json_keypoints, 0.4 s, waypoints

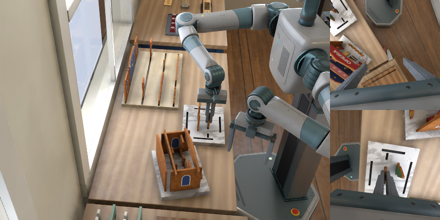R 434 47 73, 0 0 -100, 97 -22 0, 7. L 399 446 257, 0 0 -100, -81 58 0, 128. Base. Camera 878 1407 1343, -13 -75 -65, -99 15 3
{"right": {"points": [433.7, 47.1, 193.0, 420.7, 50.1, 73.0, 446.8, 44.1, 73.0]}, "left": {"points": [399.1, 446.0, 377.2, 339.3, 489.1, 257.1, 459.5, 402.7, 257.4]}, "base": [0.0, 0.0, 0.000]}

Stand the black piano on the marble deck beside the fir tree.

{"right": {"points": [433.8, 49.0, 189.3, 423.8, 51.3, 69.3, 443.5, 46.8, 69.2]}, "left": {"points": [399.1, 446.0, 377.1, 339.4, 489.2, 257.0, 459.5, 402.8, 257.3]}, "base": [0.0, 0.1, 0.000]}
